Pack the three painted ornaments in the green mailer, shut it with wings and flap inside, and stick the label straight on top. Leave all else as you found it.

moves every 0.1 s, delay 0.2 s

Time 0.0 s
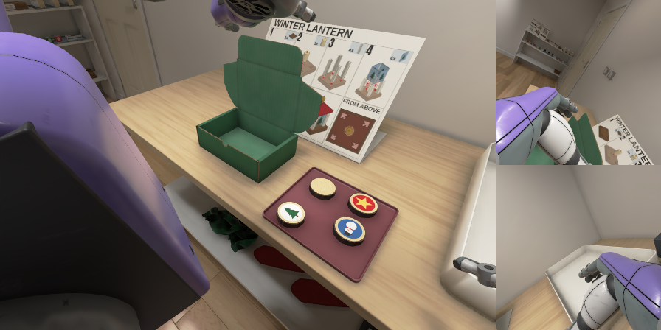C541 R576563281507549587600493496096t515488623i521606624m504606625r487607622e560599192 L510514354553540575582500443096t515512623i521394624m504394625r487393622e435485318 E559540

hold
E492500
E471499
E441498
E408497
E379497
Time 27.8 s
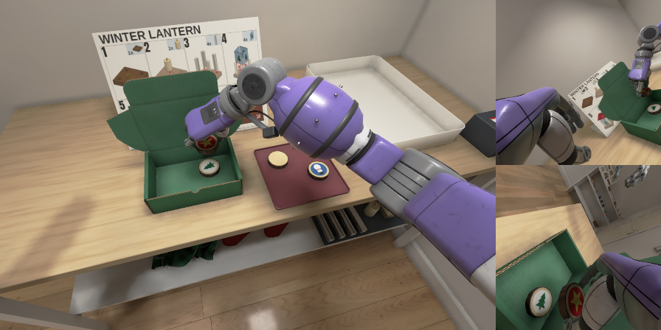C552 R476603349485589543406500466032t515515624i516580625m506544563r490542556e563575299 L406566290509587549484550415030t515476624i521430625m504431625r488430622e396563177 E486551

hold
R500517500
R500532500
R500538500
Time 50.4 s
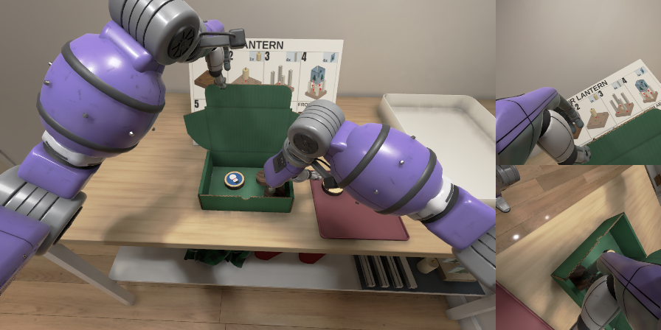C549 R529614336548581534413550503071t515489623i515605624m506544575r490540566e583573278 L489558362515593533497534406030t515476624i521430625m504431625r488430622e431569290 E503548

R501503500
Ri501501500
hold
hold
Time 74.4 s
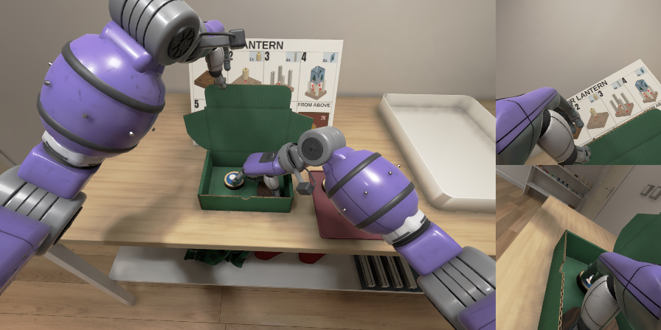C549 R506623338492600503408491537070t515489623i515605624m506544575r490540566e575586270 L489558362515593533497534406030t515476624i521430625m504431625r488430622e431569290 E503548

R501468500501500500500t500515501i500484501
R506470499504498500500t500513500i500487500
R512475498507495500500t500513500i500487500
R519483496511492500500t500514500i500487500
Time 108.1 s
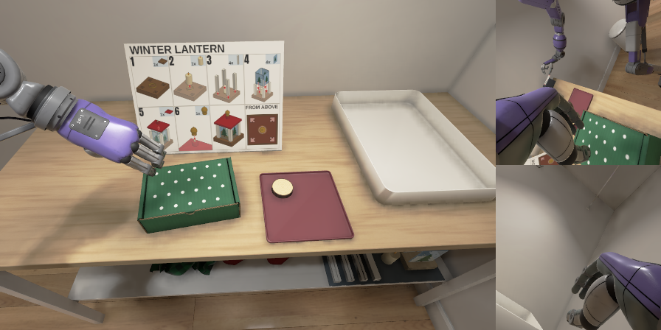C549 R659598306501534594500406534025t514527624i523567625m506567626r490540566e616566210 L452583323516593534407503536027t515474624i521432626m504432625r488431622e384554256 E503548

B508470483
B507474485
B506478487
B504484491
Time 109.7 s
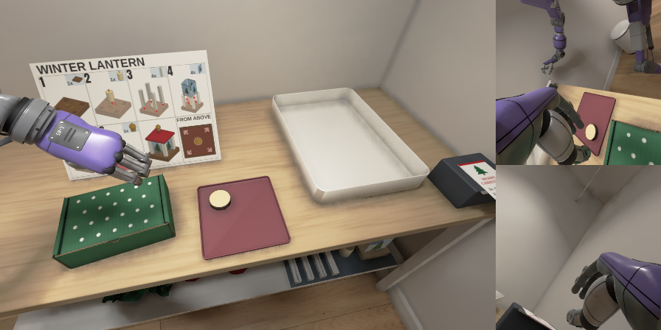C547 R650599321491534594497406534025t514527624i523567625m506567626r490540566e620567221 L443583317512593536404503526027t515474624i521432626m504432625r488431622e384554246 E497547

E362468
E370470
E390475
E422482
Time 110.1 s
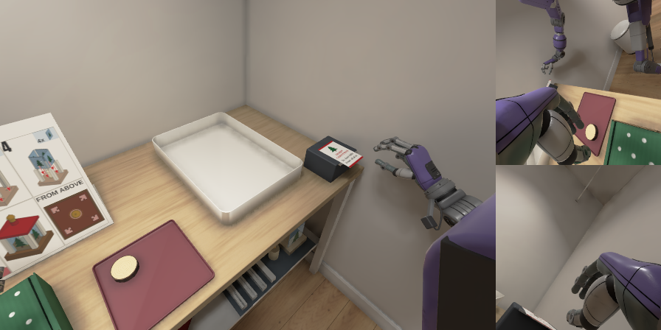C540 R580601384443534575480406527025t514527624i523567625m506567626r490540566e607570283 L407586272492593537404503472027t515474624i521432626m504432625r488431622e393557180 E466539

hold
hold
hold
hold
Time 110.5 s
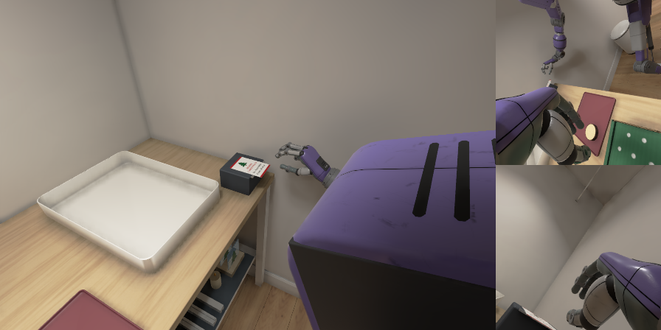C536 R526603401422534553472406519025t514527624i523567625m506567626r490540566e584571314 L398588238480593532418502442027t515474624i521432626m504432625r488431622e415559147 E447535

hold
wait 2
R498512499
R495524499
R493529499500499500500
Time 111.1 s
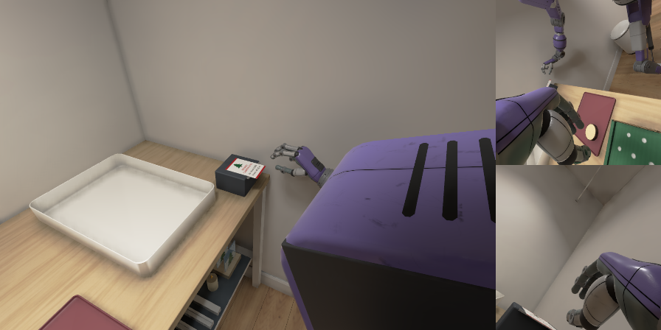C536 R524603401421534552472406519025t514527624i523567625m506567626r490540566e583571315 L398588237480593532419503441027t515474624i521432626m504432625r488431622e416559146 E446535

R494526499
R496517499
hold
hold
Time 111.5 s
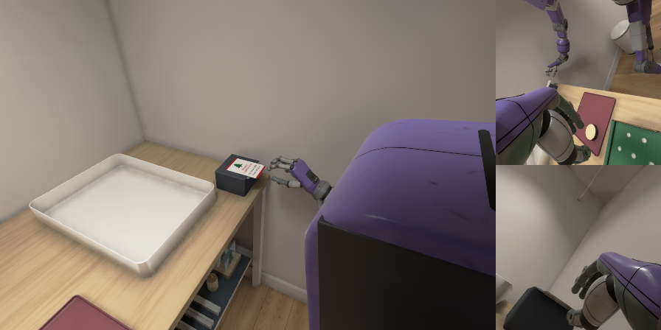C536 R521615400421534551472406518025t514527624i523567625m506567626r490540566e574579315 L398588237480593532419502441027t515474624i521432626m504432625r488431622e416559146 E446535

hold
R494500503t501502500i500498500m500497500
R487499506t501505499i500499500m500498499
R484499507t501510498i500497499m500495498r500500498
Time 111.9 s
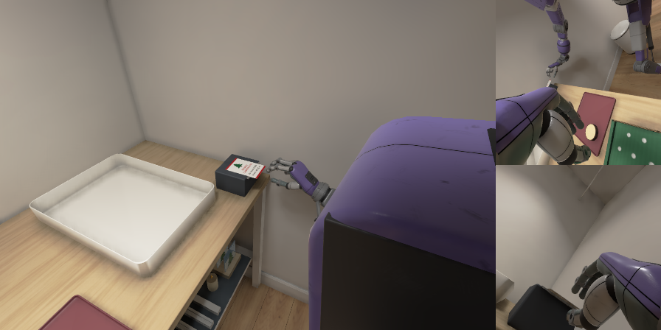C536 R521615400421534551472406518025t514527624i523567625m506567626r490540566e572580316 L398588237480593532419502441027t515474624i521432626m504432625r488431622e416559146 E446535

R484499507t500501500i501500500m500499500r500500501
R485500507t500504499i500497499m500497499r500500499
R486500507t501509497i499495499m500495498r500500497
R491500504t500497501i500500501m500501501r500500501
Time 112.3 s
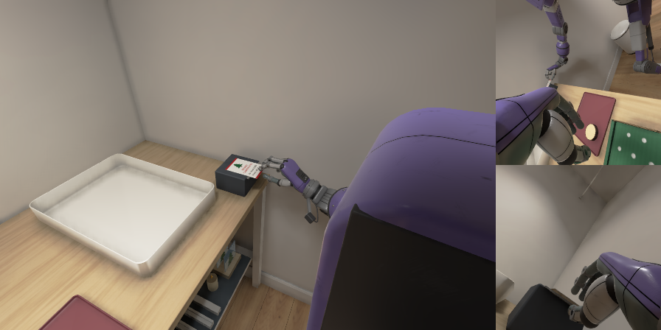C536 R514615403421534551472406518016t515533624i524565625m506563625r490540566e568581317 L398588237480593532419502441027t515474624i521432626m504432625r488431622e416559146 E446535

Rr500500502
R500500500
Rt500500501i500497500m500498500
Rt500505500i500494500m500495500
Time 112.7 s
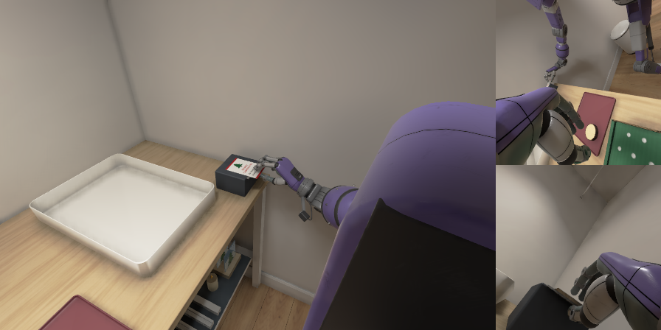C536 R511615405421534551472406518017t515531624i524564626m506563625r490540566e565582319 L398588237480593532419502441027t515474624i521432626m504432625r488431622e416559146 E446535

R499500500t500506500i500494500m500495500
Rt500505500i500494500m500495500
Rt500505500i500494500m500495500
Rt500505500i500494500m500495500
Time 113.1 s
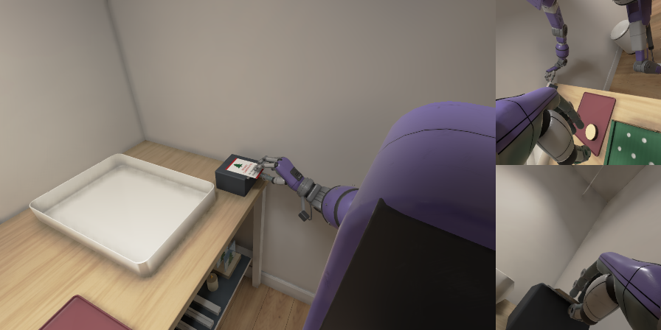C536 R511615405421534551471406518008t515535624i524559626m506559626r490540566e565582319 L398588237480593532419503441027t515474624i521432626m504432625r488431622e416559146 E446535

Rt500505500i500494500m500495500
Rt500501499i499497499m500499499
Rt500507497i498495498m500497498r500500499
Rt501514494i498492496m500494496r500500497
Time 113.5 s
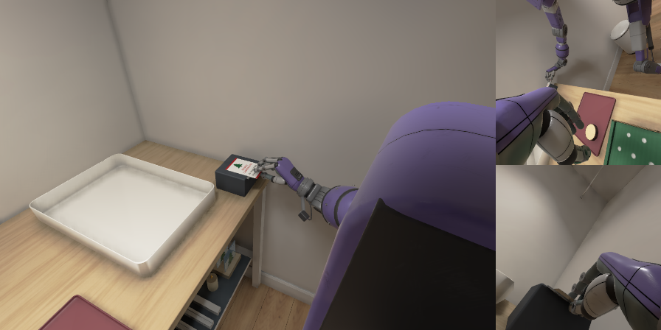C536 R511615405421534551472406518000t515539625i525554627m506554626r490540566e565582319 L398588237480593532419503441027t515474624i521432626m504432625r488431622e416559146 E446535

Rt502517493i498491496m500493496
Rr500500497
Ri497490496m499493496r500500497
hold
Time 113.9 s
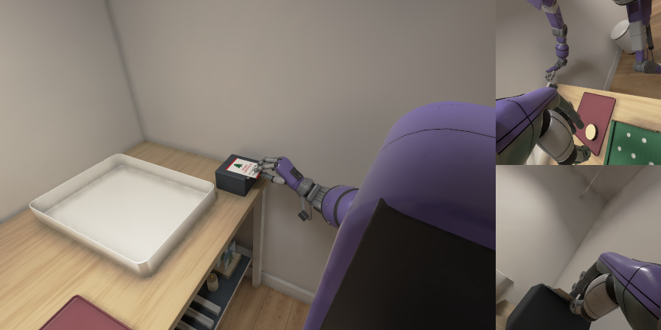C536 R511615405421534551472406518000t515541624i524554626m507554625r490540563e565582319 L398588237480593532419503441027t515474624i521432626m504432625r488431622e416559146 E446535

Ri498490496r500500497
R502501500t502514495
R508499497r500501497
R515497493
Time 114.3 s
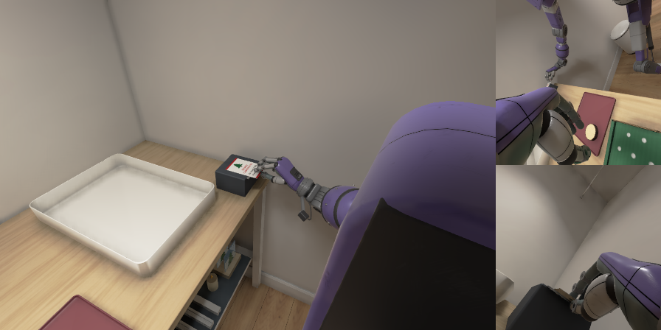C536 R511615405421534551472406518000t515542623i524553626m506554625r490540560e565582319 L398588237480593532419503441027t515474624i521432626m504432625r488431622e416559146 E446535

R519492492
R515484494m500493497r500501498
R508474497
R506465498500499502500
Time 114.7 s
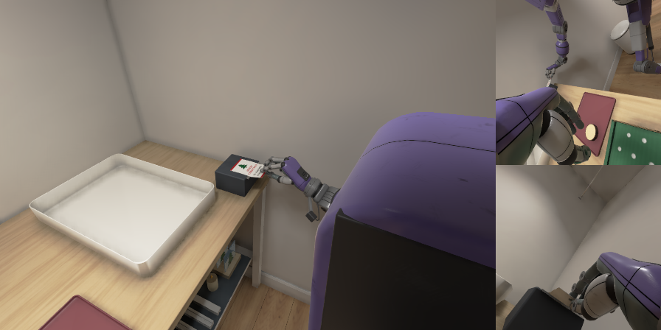C536 R516612403421534551471406519000t515542624i524552625m506553624r490541557e571580317 L398588237480593532419503441027t515474624i521432626m504432625r488431622e415559146 E446535

R517448500499496509500
R529437500498493517500
R526439494500490521500
R517450485503489520500
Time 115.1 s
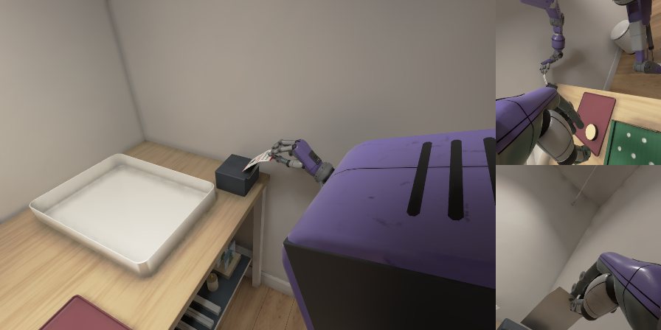C536 R523593402417528548479404519000t515542624i524552625m507553624r490542556e582570316 L398588237480593532419503441027t515474624i521432626m504432625r488431622e416559146 E446535

R505464475504491519500
R495475467503492518500
R488482462498495516500e516505478
R483486460493497513500
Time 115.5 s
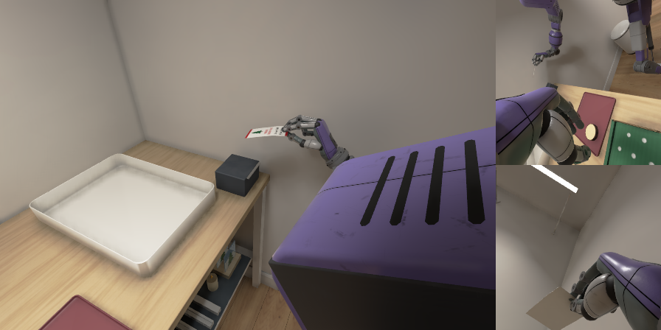C536 R527573393407501536505401515000t515542624i524552625m507553624r490542556e587565314 L398588237480593532419503441027t515474624i521432626m504432625r488431622e416559146 E446535

R478489458486500511500
R474491459481503509500
R468495457477504506500
R464498457476505502500e506522454
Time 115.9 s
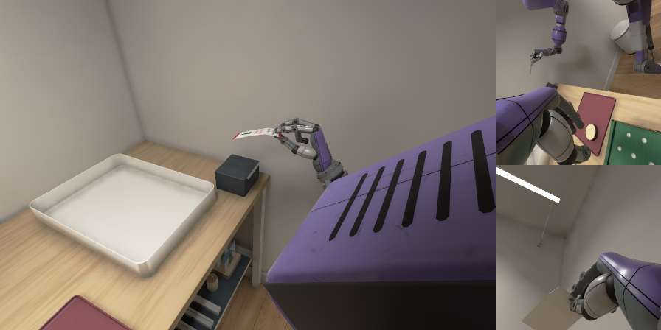C536 R519567376407489535522407530000t515542624i524552625m507553624r490542556e595568301 L398588237480593532419502441027t515474624i521432626m504432625r488431622e416559146 E446535

R460501457479505498500
R457504458483505495500
R453507459491504492500e465551456
R449508458498502490500e464540471
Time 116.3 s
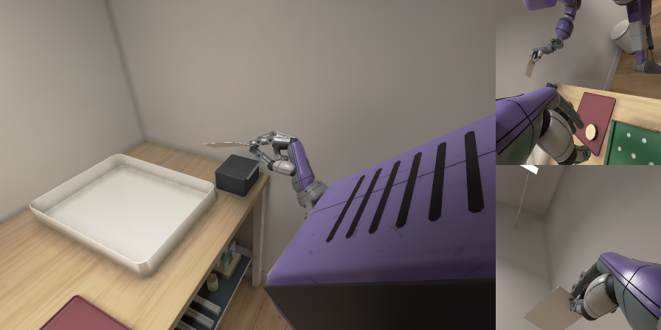C536 R504567358411501545527422557000t515542624i524552625m507553624r490542556e598579281 L398588237480593532419502441027t515474624i521432626m504432625r488431622e416559146 E446535

R445511458505502486500e471526492
R440515456512502481500
R434519454517501478500
R432520455520500477500
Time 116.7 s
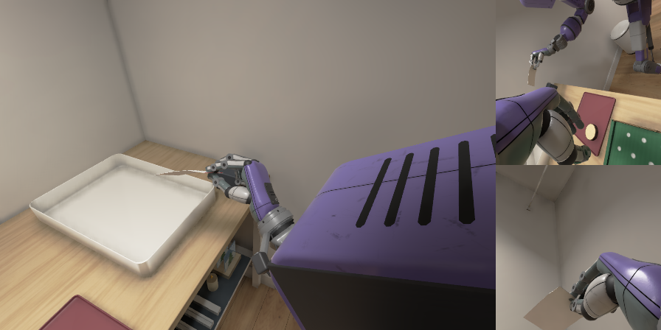C536 R481571340415517550516418555000t515542624i524552625m507553624r490542556e584596267 L398588237480593532419502441027t515474624i521432626m504432625r488431622e416559146 E446535

R428523453520501475500
R427524452517503474500t503515494i498492497r500501500e443524497
R445517463512502480500e456515501
R474508482506500490500e480506503
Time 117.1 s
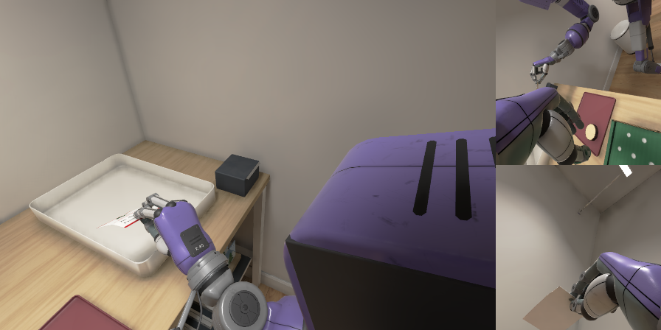C536 R453581320425529559487406530000t515542624i524552625m507553624r490542556e566607267 L398588237480593532419502441027t515474624i521432626m504432625r488431622e416559146 E446535

R494503496e496501503
Re500500503
R499501500
hold
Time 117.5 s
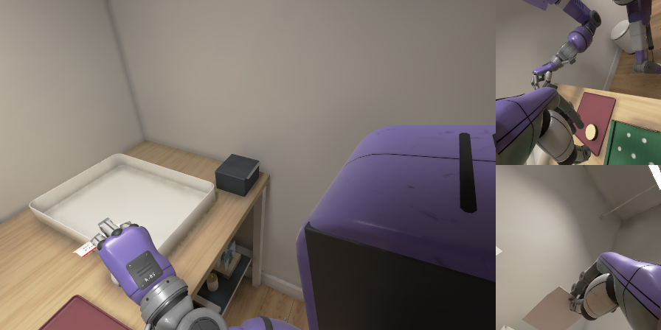C536 R443584313430534563475406523000t516542624i525552625m507553624r490543556e554611267 L398587237480593532419502441027t515474624i521432626m504432625r488431622e415559146 E446535

B500501500
B500503502
B499508506
B498513511
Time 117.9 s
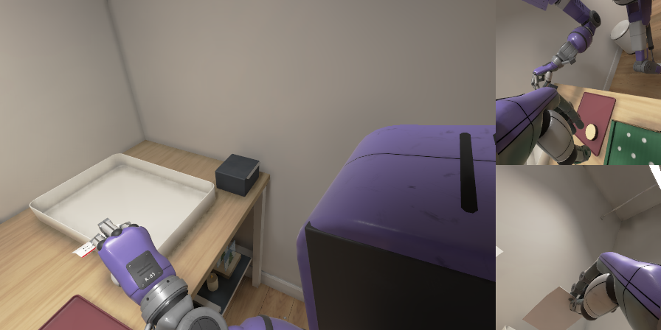C536 R442584313430534563475406523000t516542624i525552625m507553624r490543556e554611268 L398587237480593532419502441027t515474624i521432626m504432625r488431622e416559146 E446535

B498519515
B497523518
B496527521
B496529523
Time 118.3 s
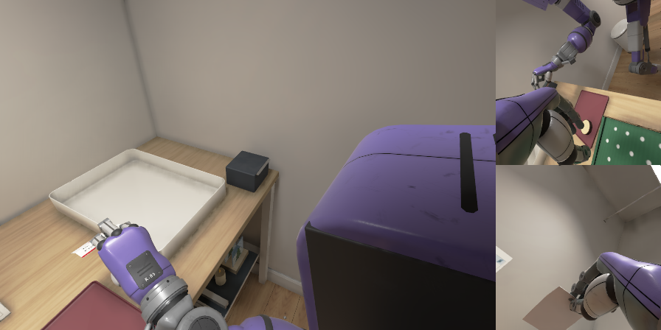C536 R442584313430534563475406523000t516542624i525552625m507553624r490543556e555611268 L398587237480593532419502441027t515474624i521432626m504432625r488431622e416559148 E446535

B496532526
B496535527
B495537529
B495536529
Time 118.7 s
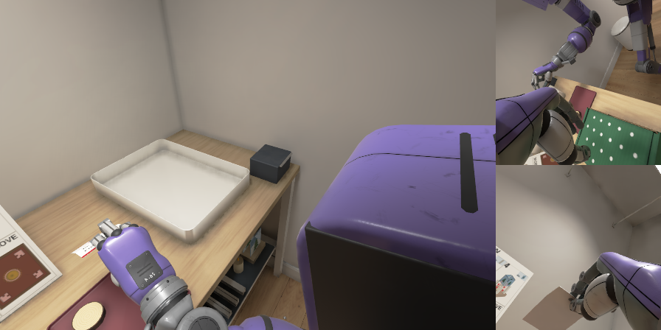C536 R442584313430534563475406523000t516542624i525552625m507553624r490543556e556611269 L398587237480593532419502441027t515474624i521432626m504432625r488431622e416559149 E446535

B495536529
B495535528
B495534527
Rm499494498 B496531524
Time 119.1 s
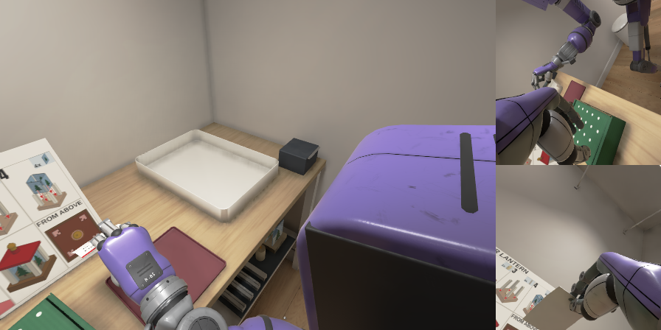C536 R442584313430534563475406523000t516542624i525552625m507553624r490543556e556611269 L398587237480593532419502441027t515474624i521432626m504432625r488431622e416559149 E446535

B496528522
B497524519
B498519516
B498515512
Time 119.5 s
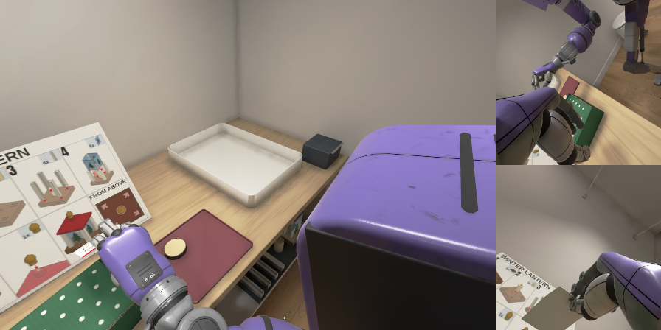C536 R442584313430534563475406523000t516542624i525552625m506553625r490543556e556611269 L398587237480593532419503441027t515474624i521432626m504432625r488431622e416559148 E446535

B499510508
hold
hold
hold
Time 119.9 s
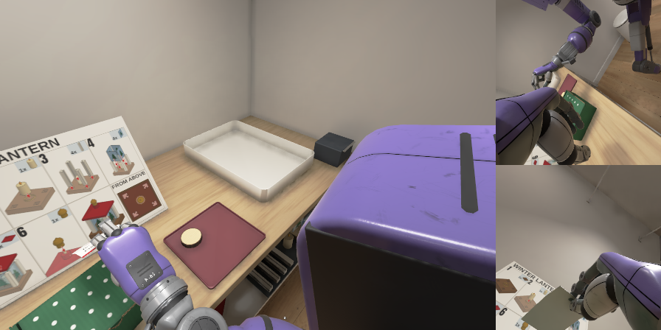C536 R442584313430534563475406523000t516542624i525552625m506553625r490543556e555611268 L398587237480593532419503441027t515474624i521432626m504432625r488431622e416559147 E446535

hold
hold
hold
hold
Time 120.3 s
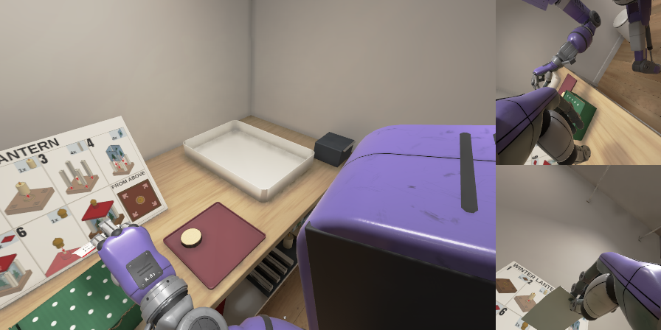C536 R442584313430534563475406523000t516542624i525552625m506553625r490543556e554611268 L398587237480593532419502441027t515474624i521432626m504432625r488431622e416559146 E446535

hold
E512506
E538517
E572532
E601545
E619553
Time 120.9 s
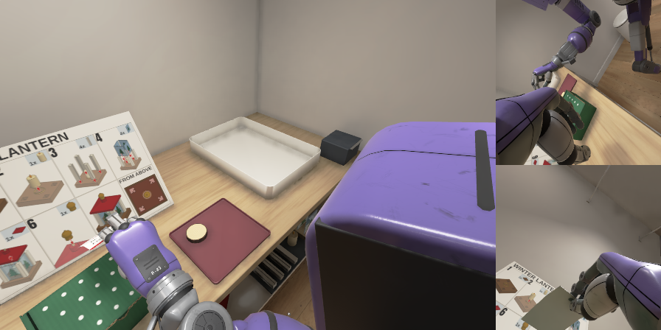C537 R447583316433534566476406524000t516542624i525552625m506553625r490543556e556610265 L398587242481593533416503446027t515474624i521432626m504432625r488431622e412558151 E449536

E619552
E601544
E567529
hold
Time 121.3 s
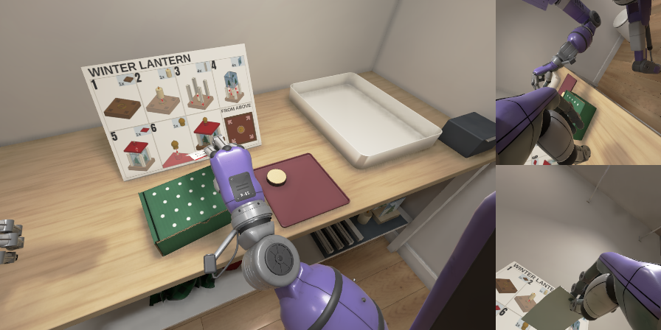C549 R492579334470534589489406532000t516542624i525552625m506553625r490543556e567606239 L416583289498593538401502489027t515474624i521432626m504432625r488431622e386554202 E476548

hold
hold
hold
hold
